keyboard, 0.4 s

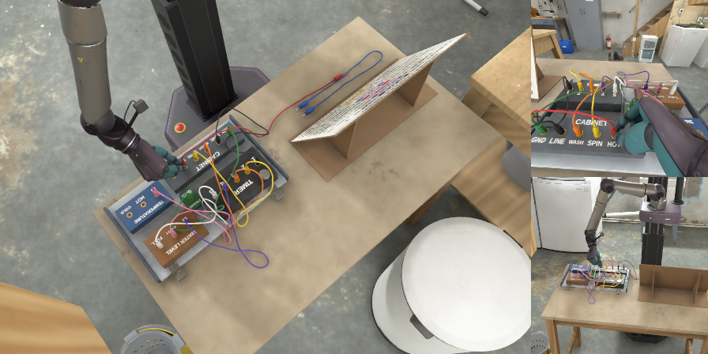R -278 1101 496, 49 83 25, 42 2 -91, 0, tips 11 42 123, 16 57 127, 7 45 63, -10 43 56, -22 42 51. Base. Camera 1149, -5 92 38, 100 5 0

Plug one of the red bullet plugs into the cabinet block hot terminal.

> f1 s1 thumb 0 -1 1 index 0 -1 -1
